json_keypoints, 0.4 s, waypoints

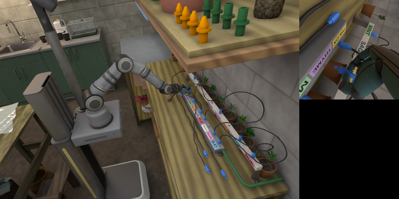R 668 131 75, 84 -27 -47, 31 95 2, 2, tips 15 29 90, 15 48 92, 6 37 53. Base. Camera 316 -849 814, 5 80 -60, 98 -16 -13
{"arm": {"points": [566.8, 163.4, 130.9, 664.5, 121.1, 74.5, 671.2, 141.7, 74.9], "thumb": [15.0, 28.6, 89.9], "index": [15.4, 48.4, 91.6], "middle": [5.5, 37.4, 52.8]}, "base": [0.0, 0.0, 0.000]}

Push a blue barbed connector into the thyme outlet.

{"arm": {"points": [570.8, 160.5, 125.6, 671.2, 119.4, 73.3, 677.0, 138.5, 73.3], "thumb": [17.4, 46.8, 78.3], "index": [19.4, 31.0, 79.0], "middle": [5.5, 37.4, 52.7]}, "base": [0.0, 0.2, 0.000]}
